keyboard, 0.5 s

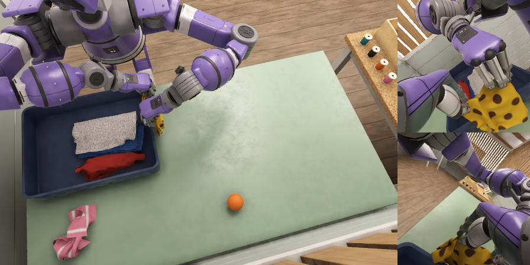R -183 836 489, 14 99 4, 96 -14 25, 0, tips 14 39 125, 23 51 126, 3 50 126, -13 47 122. L -158 836 389, -13 99 -3, 96 14 24, 0, tips 15 -36 124, 20 -50 126, 3 -48 125, -13 -47 122. Base. Camera 1040, 1 93 37, 100 -1 0

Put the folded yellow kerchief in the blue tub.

R> a29 f5 s12 L> a29 f5 s12
